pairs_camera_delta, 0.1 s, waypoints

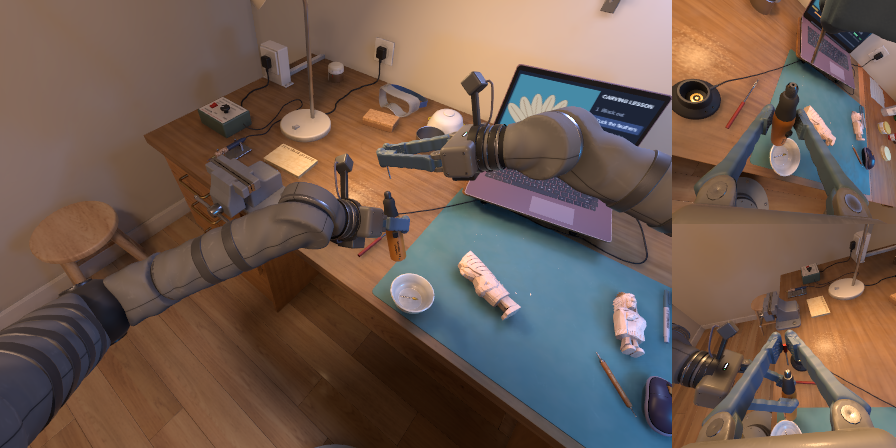R 91 -122 597, -76 -7 65, 57 -54 61, 5. L 111 -1 664, 61 3 79, 78 10 -61, 31. Camera 663, 0 -65 -76

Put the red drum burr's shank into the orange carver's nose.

R: position x=-8 y=+0 z=+4 rotation rx=-1.0 ry=-0.4 rz=+4.2 grip=-1 | L: position x=+0 y=+0 z=+0 grip=-30
